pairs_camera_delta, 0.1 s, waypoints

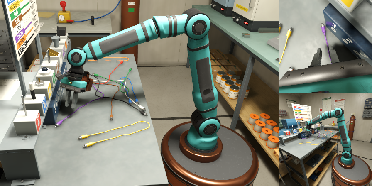R -320 55 1179, -20 96 18, -90 -25 36, 26. Base. Camera 1521, 4 -86 -51

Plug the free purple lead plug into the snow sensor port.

position x=+0 y=+2 z=+1 rotation rx=-0.2 ry=+0.5 rz=+0.2 | base forward=+0 left=+0 turn_left=+0.0
